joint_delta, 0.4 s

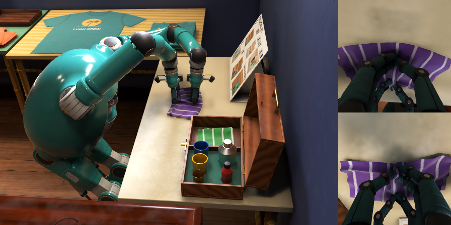R joints 162 15 -117 93 -50 51 173, 408 138 818, 9 1 -100, -5 100 1, 3, tips 0 -8 146, 12 14 146, -12 8 147. L joints 110 62 -67 104 -83 95 -19, 493 140 820, -9 0 -100, 6 -100 -1, 0, tips 0 6 146, 12 -6 147, -12 -6 147. Torso joints 326. Base. Camera 640 -1384 1825, -14 81 -57, 99 13 -6

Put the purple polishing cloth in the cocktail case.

R499499498501499499500498t500501500i500493501m500496499 L498499499500498498500500t500487495i500511496m500512496 B500500500
